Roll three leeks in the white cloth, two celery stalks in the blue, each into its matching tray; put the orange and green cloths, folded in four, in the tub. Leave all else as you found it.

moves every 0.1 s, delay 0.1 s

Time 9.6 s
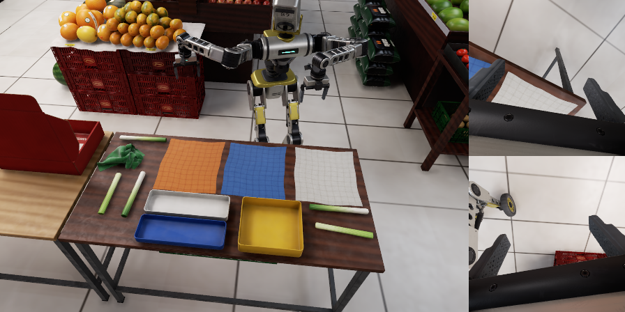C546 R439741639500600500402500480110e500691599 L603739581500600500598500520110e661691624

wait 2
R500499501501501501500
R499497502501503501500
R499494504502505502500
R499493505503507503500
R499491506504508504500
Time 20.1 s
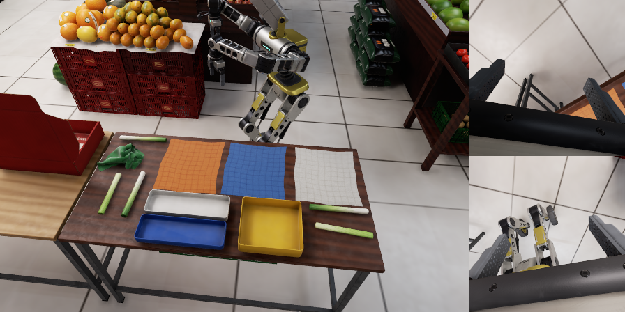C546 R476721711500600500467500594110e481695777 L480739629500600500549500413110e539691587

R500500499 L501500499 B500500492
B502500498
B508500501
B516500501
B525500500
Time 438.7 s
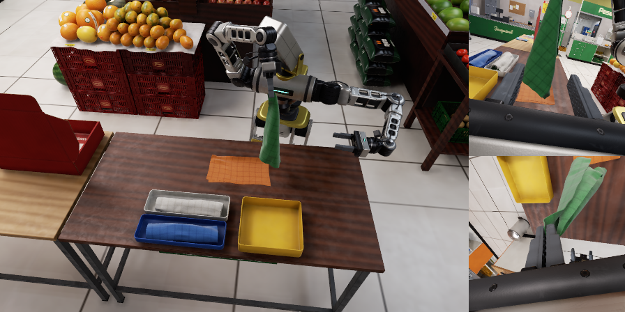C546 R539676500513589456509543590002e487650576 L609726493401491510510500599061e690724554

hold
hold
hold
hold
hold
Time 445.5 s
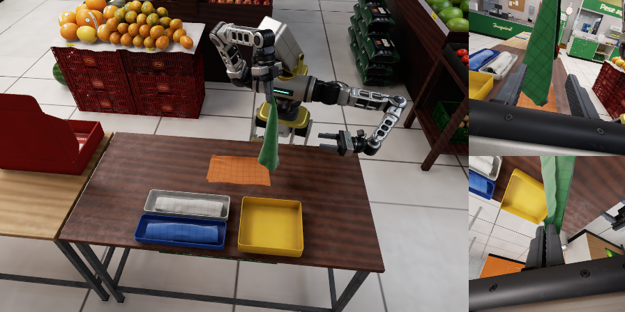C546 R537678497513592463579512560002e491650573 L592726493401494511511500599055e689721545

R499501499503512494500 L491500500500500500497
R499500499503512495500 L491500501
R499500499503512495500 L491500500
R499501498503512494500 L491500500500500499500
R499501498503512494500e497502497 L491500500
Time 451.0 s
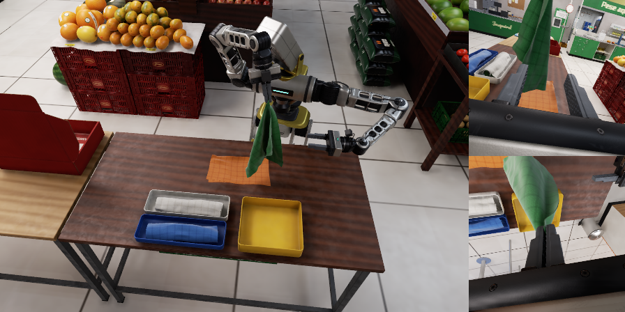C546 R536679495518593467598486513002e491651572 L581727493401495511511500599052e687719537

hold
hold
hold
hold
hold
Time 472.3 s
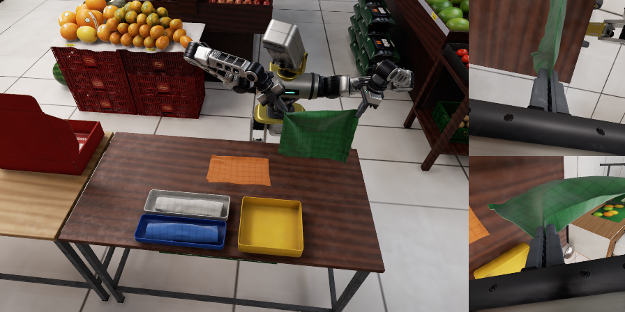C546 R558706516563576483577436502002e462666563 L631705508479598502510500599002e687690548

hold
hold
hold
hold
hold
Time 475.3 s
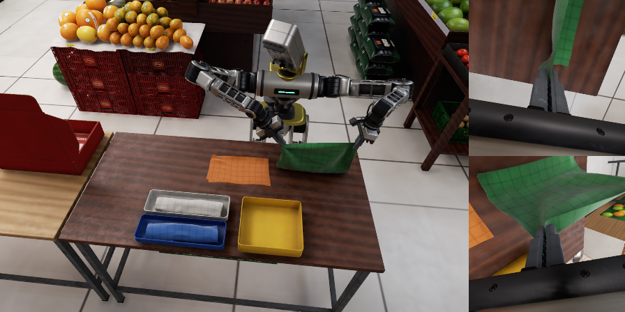C546 R558740497563576485577436499002e465678543 L632738489479598502511500599002e688699543

R498512479 L498512480500500500500
R498513480 L498512480
R497513480 L498513480
R497513481 L498513481
R498514481 L498514481
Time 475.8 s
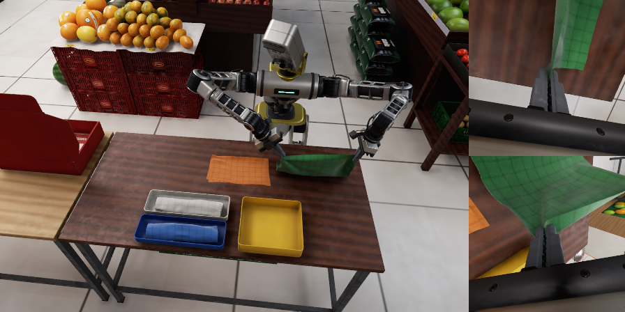C546 R557746487563576485577436499002e466684537 L631744479479598503511500599002e684698537

R498514481 L498514481e491496489
R498515482 L498515482e491497489
R498515482 L498515482
R498515482 L499515483
R498514484 L499514484
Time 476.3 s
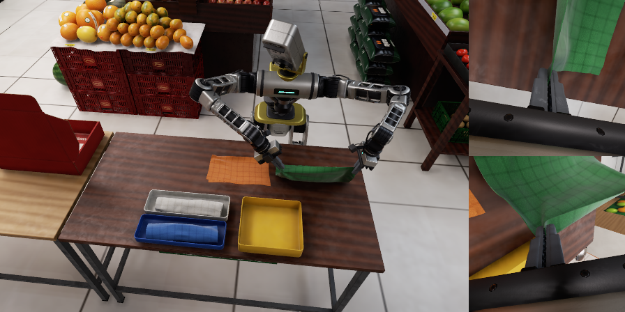C546 R556755476563576485577436499002e470692530 L630753468479598503511500599002e678698529

R498512487 L498512487
R499510490 L499509490
R499507493501500500500 L499507493
R499503497 L500504496
R500501499
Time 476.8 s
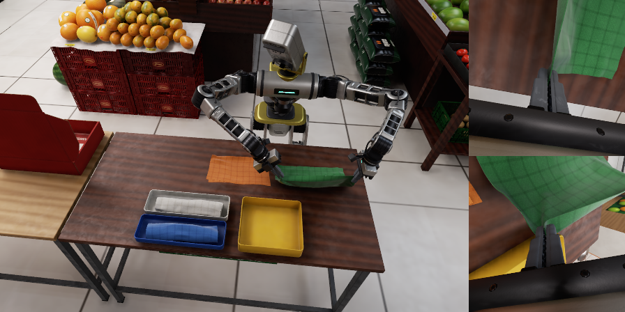C546 R555760471563576486577436499002e471697527 L629758463479598502511500599002e676700525

hold
hold
hold
R500500503 L501501505
R501500507 L501502511498499500500
R501500511 L502503516497499500500
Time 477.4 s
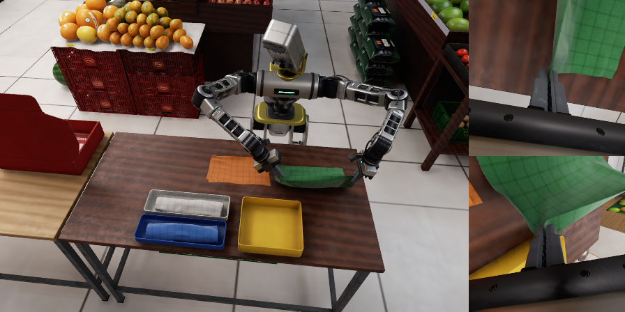C546 R555760472563576486577436499002e471696527 L630758464479598502511500599002e676700525

R501501514 L502504519497500500500
R501502514500501500500e498491505 L502505520497500501500
R502502515 L502506520497500501500
R503503516 L502506520496500500500
R502504517 L502506519496500500500
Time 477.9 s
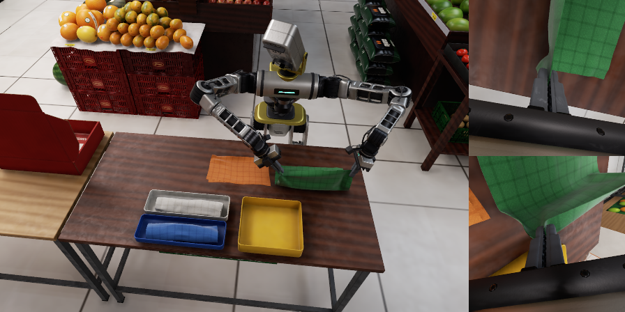C546 R556760479563576485577436498002e470693530 L631761475479598495510507599002e684703535

R502505518499500501500 L502507519496500501500
R502506519 L502508519496500501500
R502507520 L502508519496500500500
R502508519500500501500 L502508518496500500500
R502509519 L502508517496500501500
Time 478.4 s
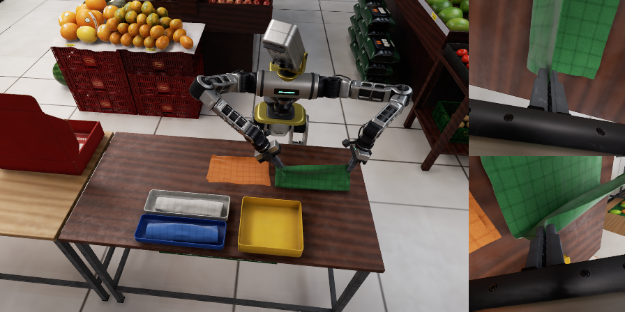C546 R557764490562577484578437499002e470687533 L632765486478597486510517598002e692709548

R502510519500500501500 L502509517496500501500
R502511518500500501500 L502510516496500500500
R502512518500500502500 L501511516495500500500
R503513517 L502513515495500500500
R502513515499500502500 L502514514495499500500
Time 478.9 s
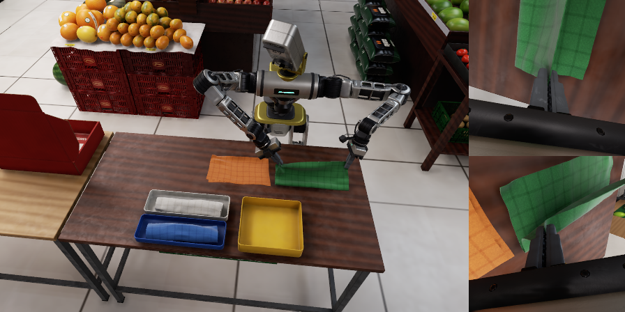C546 R558770500560578484579439499002e474681533 L632770494477595478510524596002e695714557

R500511510 L501511510496499500500
R500508506e512495497 L501507506496500500500
R501508508501499501500e503503496 L500507505497500499500
R501508509e494510496 L500507505498500499500
R501508506e487517496 L501507505498500500500
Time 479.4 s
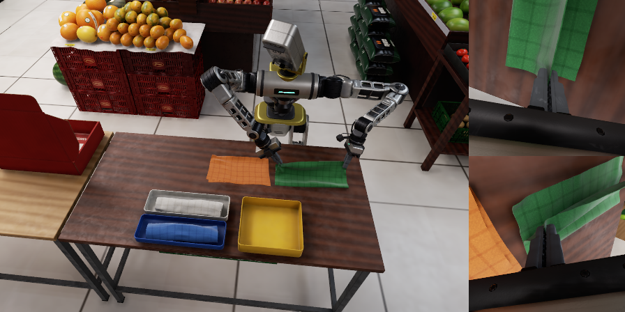C546 R559775505558580484581441499002e483677531 L633776499478593471509531595002e697717564

R501512506499501501500e478528495 L501511507496500500500
R501516508498501501500e476537494 L501515509494500499500
R501515507e481537495 L500516508494499498500
R500514506499501501500e485532497 L501515506495499498500
R500512505500500502500e490524498 L501512504496499498500
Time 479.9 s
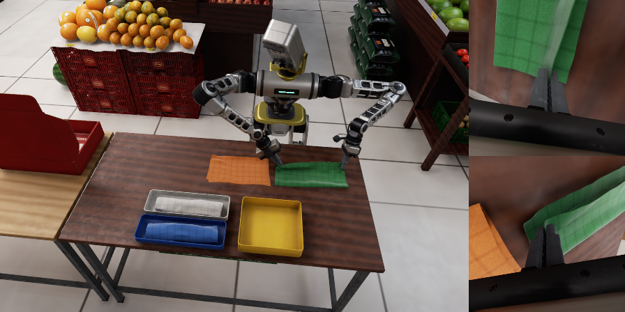C546 R559783509557580482582442499002e472695528 L633783503481591463509540591002e697720571

R500509503e494517499 L500508503497499499500
L500504501
R500501500
hold
hold
R499498501501500502515 L501499501502500500515
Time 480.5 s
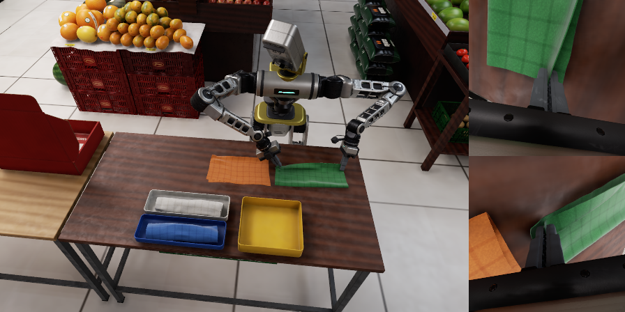C546 R559785510556581482582443499002e470699527 L634786504482590460509542590002e697720571

R497495503501500505521e503493500 L501496502504501499520
R494490504501499508500e501486503 L501491503508500498500
R490485505501497509500e502479506 L502485505511499497503
R491483504500497508500e500481507 L502482507511500497500
R492484504500497507503e497489507 L501483507509500497500
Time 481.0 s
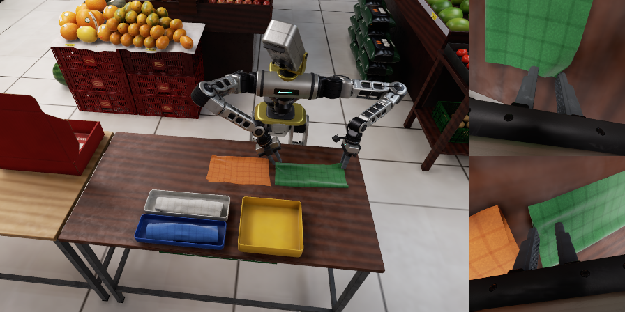C546 R556779512545588485589454501023e471691529 L635780506485595474510528596025e697719567

R494488503501498505500e496492506 L500487504506500498500
R496491501501499503500 L500490503504500499500
R498495500 L501494502
hold
hold
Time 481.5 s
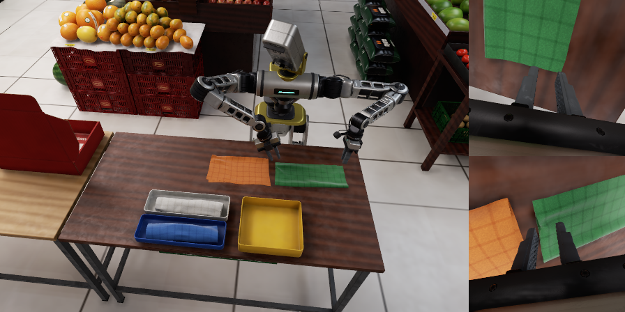C546 R554775513541590486591459503026e470689531 L635775508487597480511521597025e697718565

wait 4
R500501499
hold
hold
hold
R500497501499496502500 L499498497501497500503
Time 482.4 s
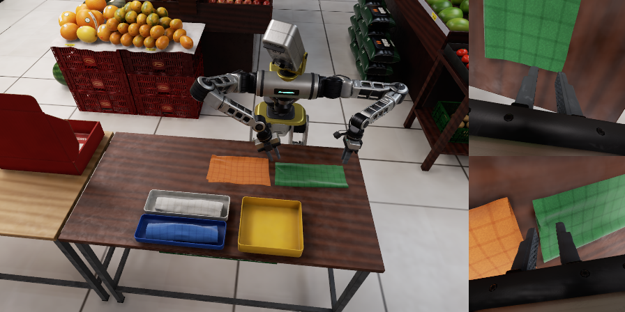C546 R554775512541590486591459503026e470689531 L635775508487597480511521597025e697718565

R500494501498491503503 L497495493502494500500
R501492500497488504500 L496492490502493500500
R501491501496486505500 L496491489502491500500
R502490502496484505500 L496490489502490500500
R502490501496484505500 L496490490503491501503
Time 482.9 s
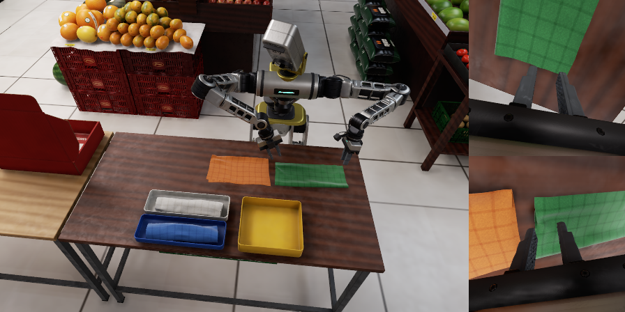C546 R554772513537592489591466523029e472686532 L633772503490598482498517598028e696715559

R502491500496484505500 L495491490503491501500
R503491500496484505504 L495492489502490500500
R503492500497485506500 L495492489502491500500
R503492501497485506500e510493497 L495492490503491500503
R504493501496484505500e509493498 L495492491503490500500
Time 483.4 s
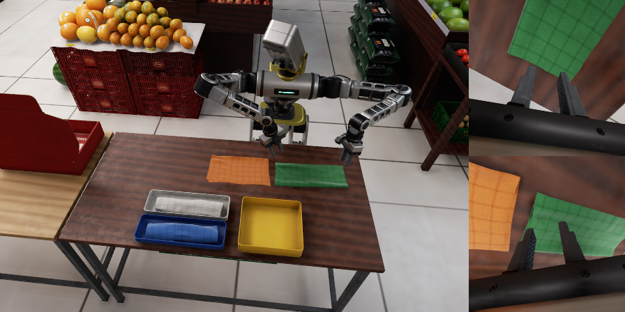C546 R556766513529596493581479555033e476683530 L630766497492599486478512597034e692709548

R504493500496484505503 L494493491502490501500
R504494500496485505500 L494494491502491501500
R504494500496485505500 L494495492503491500503
R504495500496485505500 L494495492503491500500
R504495500496485505500 L494495493502491500500
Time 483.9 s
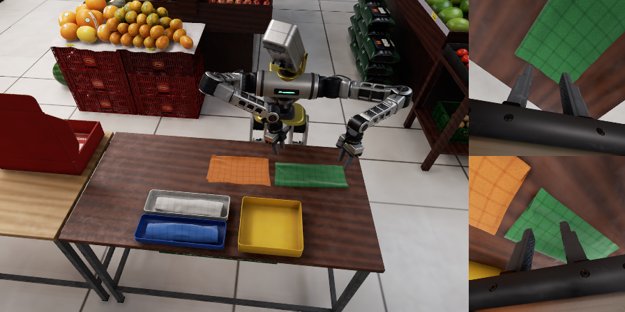C546 R558763513522597493565490576036e480681529 L627763493493599490463507593037e689707542

R505496500497484506500 L494496493502491500500
R505497499497484506504 L494498493502490501503
R504499499496485505500 L494499493502490501500
R505499500496485504500 L494499494502491500500
R505499500497484504500 L493499495502491500500
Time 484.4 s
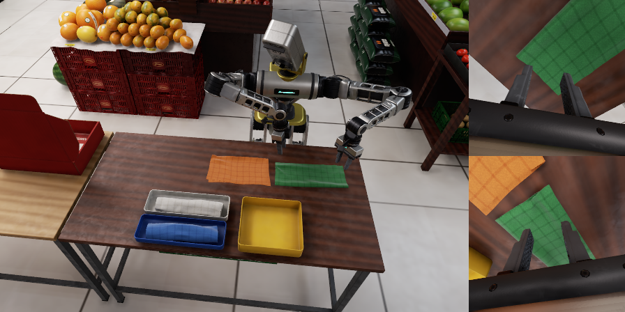C546 R560761513514599492537503593040e486680527 L623762489494600493445503583040e685704535

R505500499499484503500 L493500495501491500500
R505501499499483503500e508501496 L493500494501492500500
R506501499499483503503 L493500495500492500503
R507500499499484503500 L493500495500492500500
R507500499499484502500 L492501495501492500500
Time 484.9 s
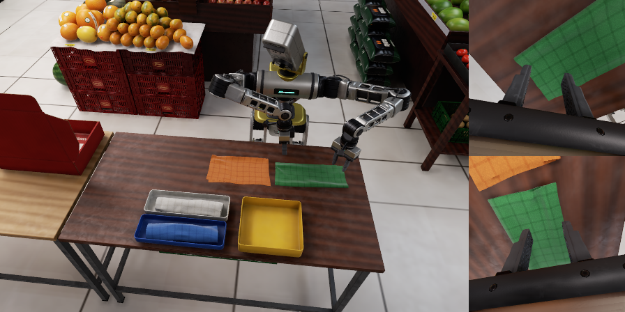C546 R563761513510599493509506599043e490681525 L620762486495600494433502574043e682702531

R507501498499484502500 L492501495501492500500
R508501499499483503500 L492501495500491500500
R509501499499483503500 L492501495500491500500
R509501498499484503503 L492501496500492499503
R509501497499484503500 L491501496501492499500
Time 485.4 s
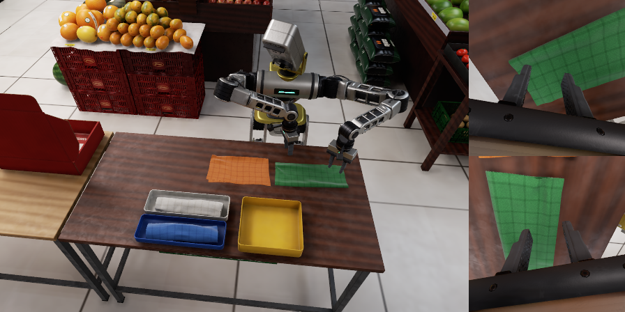C546 R568762512507600494477507597043e495683522 L615762483497600494422501563043e678701527

R510501498500483502500 L491501496501492500500
R510501498499483502500 L491501496500492500500
R510502498499484503500 L491501497500491500500
R510502498499484503500 L491501497501491500500
R511501498499484502500 L491502498501492500500
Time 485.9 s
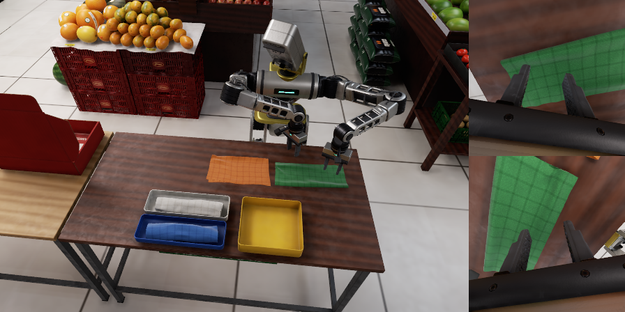C546 R573763511503600495447506585046e502686519 L611763481498600495413501549046e673700522

R512501498499483502503e514501498 L490502498500492500503
R512502498499483503500 L490501498500492500500
R512502497499484503500 L490501499501492499500
R512502497499484503500 L490502500501492499500
R512502497499483502500 L490502500500491500500e491495495
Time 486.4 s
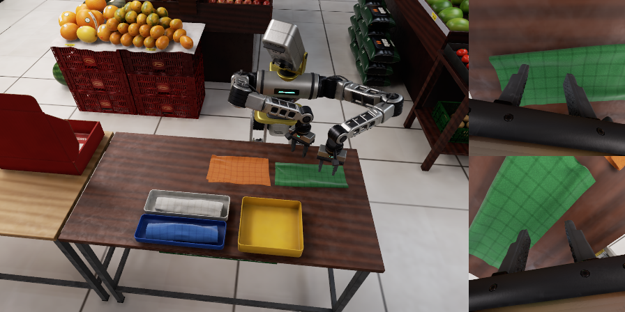C546 R580764509500600493421504561049e511688517 L604764481500600497406501533049e667699517

R513501498499483502503 L490502500500492500503
R514502498500484502500 L489501501500493500500
R515503497500484501500 L488503502500493501500
R516503497500483501500 L487504502500493501500
R517503497500483501500 L488503501500493500500
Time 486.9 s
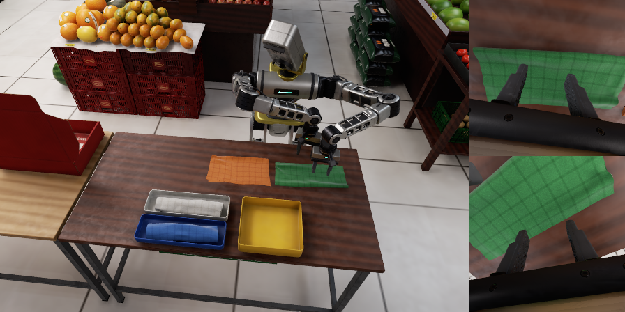C546 R587765508499600493407502536052e517691516 L599765481500600497402500521052e663698515

R516504497500485501500 L489503501500494500500
R514503497500487501503 L490503501500495500503
R512502498500490500500 L491502500500496500500
R509502499500493500500 L494501500500497500500
L497501501
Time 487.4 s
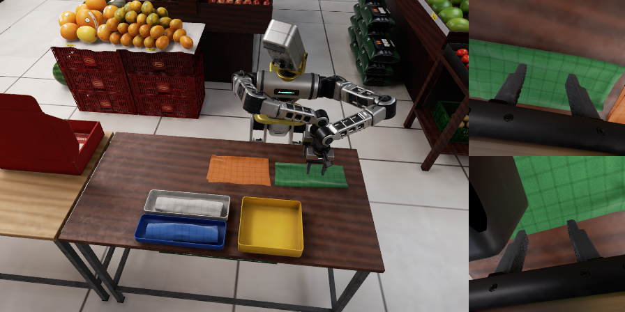C546 R595766507499600493401500511055e526696516 L593766481500600497401501510055e658698512

hold
hold
hold
R501506499 L501507500
R502513499499500500495 L502514501500500501495
R503520500 L503520501
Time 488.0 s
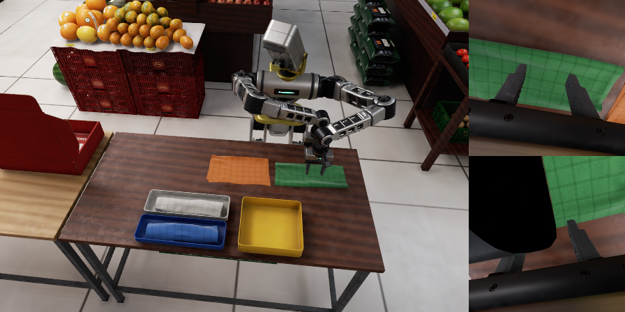C546 R596767506499600493401500510055e526696516 L593768482500600497401500510055e658699512

R503524500 L503523502500500500494
R503525500 L503525502
R503525500499500500495 L503525502500501500497
R503522500 L503523502
R502519500 L502519502
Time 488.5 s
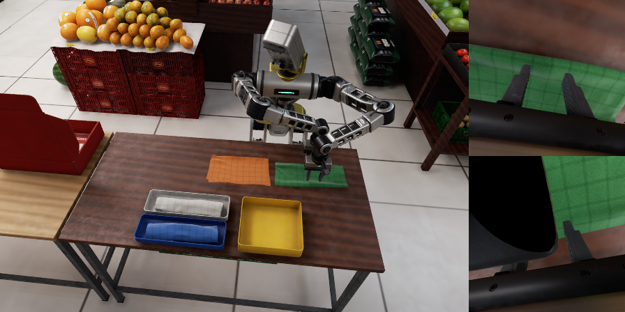C546 R597781506499600491401500510045e530704515 L595781483500600497401500511045e659706511

R502515500 L502515501
R502511500e506502501 L502511501
R501506499e503499501 L501505501500500500497
hold
R500500500500500500497
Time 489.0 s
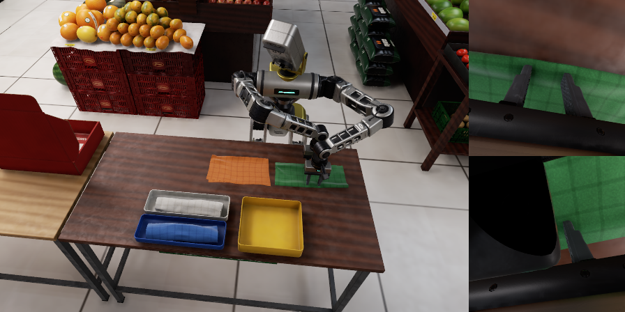C546 R598787506499600491401500510045e532706515 L596787483500600497401500511042e659708510

R500499500500500500496 L500500500
hold
R500500500500500500503
L500500500500500500503
hold
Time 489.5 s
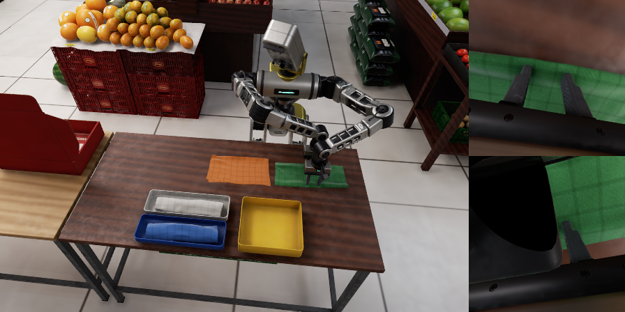C546 R598787506499600491401500510044e532706515 L596788483500600497401500511042e659708510

hold
L500500500500500500497
hold
R500501500 L500501500
R500502500 L500502500
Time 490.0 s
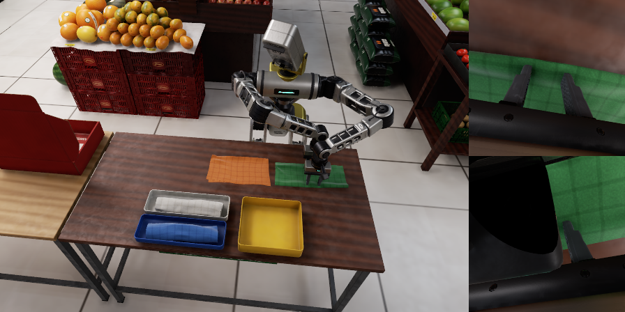C546 R598787506499600491401500510044e532706515 L596788483500600497401500511042e659708510

R500503500 L500503500
R500503500500500500494 L500502500500500500496
R500503500 L500502500
hold
hold
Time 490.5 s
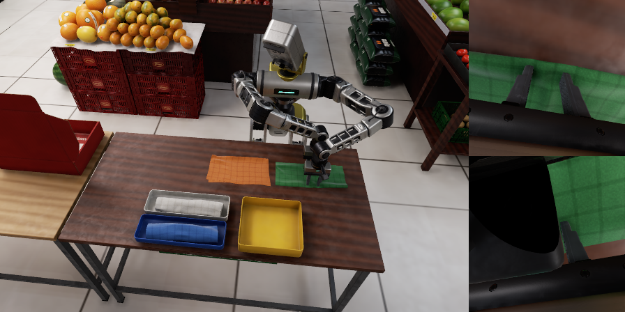C546 R598788506499600491401500510038e532706515 L596788483500600497401500511038e659708510

L500503500
hold
hold
hold
hold
L500502500
hold
hold
hold
L500503500
hold
hold
hold
L500502500
hold
hold
L500503500
R499502500
hold
R500503500
L500502500
hold
hold
L500503500
hold
hold
hold
hold
L500502500
hold
hold
L500503500
hold
hold
hold
hold
L500502500
hold
hold
L500503500
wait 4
L500502500
hold
R499503500500500500493 L500503500500500500493
hold
hold
hold
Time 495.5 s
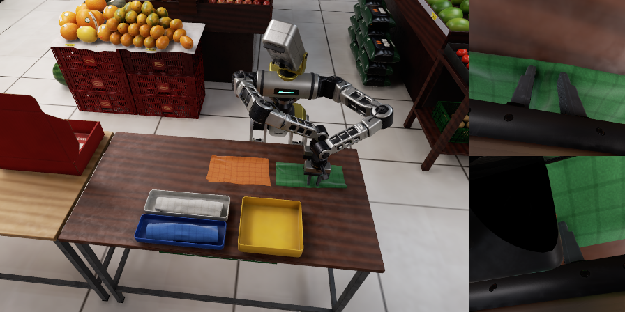C546 R598788506499600491401500510031e532706515 L595788483500600497401500511031e659709510

R500503500500500500494 L501502500500500500494
hold
R500503500500500500493 L500503500500500500493
hold
R500503500500500500493 L501503500500500500493
